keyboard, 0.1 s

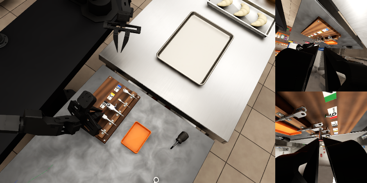R -27 831 296, 63 61 47, -69 17 71, 9. L 29 777 553, -7 55 -83, 100 0 -8, 12. Camera 909, 12 90 42, 99 -13 0

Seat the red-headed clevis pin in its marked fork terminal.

R> f2 x3
